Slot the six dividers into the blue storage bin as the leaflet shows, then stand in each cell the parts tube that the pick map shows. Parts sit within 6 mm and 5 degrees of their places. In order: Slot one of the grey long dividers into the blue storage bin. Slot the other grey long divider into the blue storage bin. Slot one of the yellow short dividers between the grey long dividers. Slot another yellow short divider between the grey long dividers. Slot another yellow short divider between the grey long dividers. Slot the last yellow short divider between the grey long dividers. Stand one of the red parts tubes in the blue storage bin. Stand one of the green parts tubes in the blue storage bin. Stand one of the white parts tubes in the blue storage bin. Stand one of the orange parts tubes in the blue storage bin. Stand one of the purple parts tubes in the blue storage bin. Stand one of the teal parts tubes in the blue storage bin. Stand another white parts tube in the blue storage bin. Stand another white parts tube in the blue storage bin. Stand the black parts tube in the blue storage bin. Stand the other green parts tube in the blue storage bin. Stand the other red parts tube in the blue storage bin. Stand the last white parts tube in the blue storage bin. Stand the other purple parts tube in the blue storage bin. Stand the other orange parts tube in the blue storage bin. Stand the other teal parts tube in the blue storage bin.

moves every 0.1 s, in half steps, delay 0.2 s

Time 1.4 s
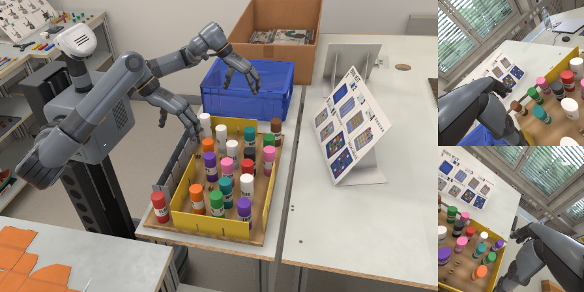C538 R460654469500600500593500464096t517487622i529606624m506607625r482607621e380642419 L507675552500600501407500536096t517513622i529394623m506393625r482393621e453675631

hold
hold
hold
R500498502
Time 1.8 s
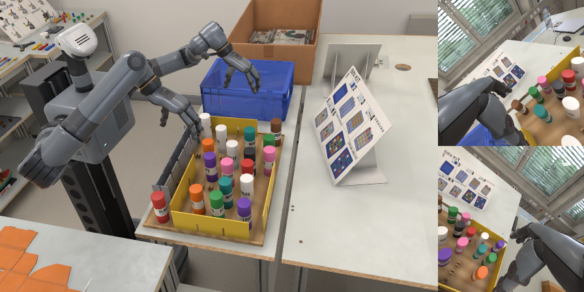C538 R461654469500600500593500464096t517487622i529606624m506607625r482607621e381642419 L507675553500600501407500536096t517513622i529394623m506393625r482393621e452675631

hold
hold
hold
Lr500505501
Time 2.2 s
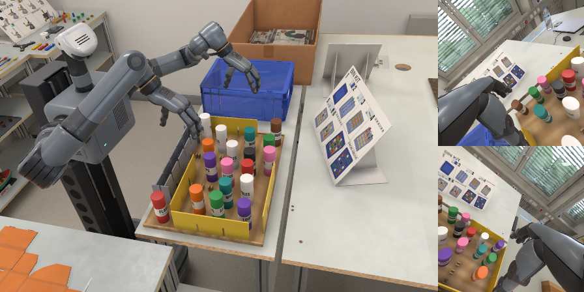C538 R461653470500600500593500464096t517487622i529606624m506607625r482607621e381642419 L507675553500600501407500536096t517513622i529394623m506393625r482393621e452675631

Lr502527499
Lr505559478
Lr504558453
Lr502533450
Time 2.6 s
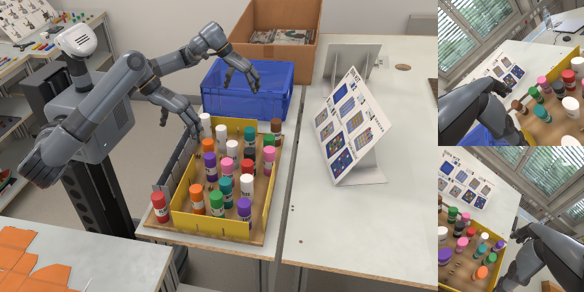C538 R461653470500600500593500464096t517487622i529606624m506607625r482607621e381642419 L507675553500600501407500536096t517513622i529394623m506393625r485427618e452675631

hold
Lr500500490
Lr500500497
Lr500500498
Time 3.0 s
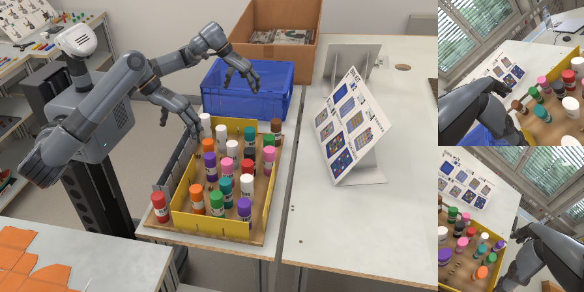C538 R461653469500600500593500464096t517487622i529606624m506607625r482607621e381642419 L507675553500600501407500536096t517513622i529394623m506393625r487460569e452675631

L499500496502508502500
L500500490505522505500e502488498
L499498484507538507500e505476497
L497494479507552507500e505474497
Re498498500 L498490477503560507500e505472495
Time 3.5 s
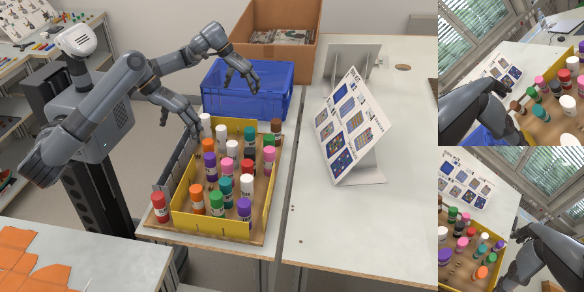C538 R461653470500600500593500464096t517487622i529606624m506607625r482607621e381642419 L507675551498600504411497546096t517513622i529394623m506393625r487460567e453673630

L498482475499564504500e503464494
L498478477494562499500e503470494
L498472477489556496500e501472496
L499474482489546496500e498472498
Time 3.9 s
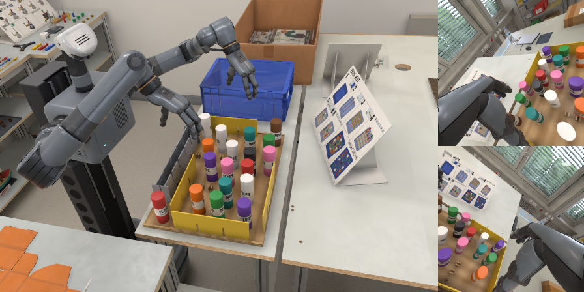C538 R461653470500600500593500464096t517487622i529606624m506607625r482607621e381641419 L506672546496600508441492580096t517513622i529394623m506393625r487460567e454666629

L500480490491530494500e498482500
L499488494494516497500e498492502
hold
hold
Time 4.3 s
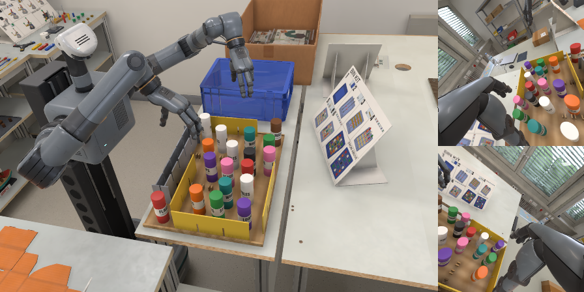C538 R461653469500600500593500464096t517487622i529606624m506607625r482607621e381641419 L506668543501600502466498594096t517513622i529394623m506393625r487460567e454662628

hold
R487504469500506500500 L483512493498510500500t500496501i500504501m500504500
R474508437500512500500 L462526485498522500500t500490502i499509501m500510500
R463512410500516500500 L441540478500538500500t500490501i499511501m500512500
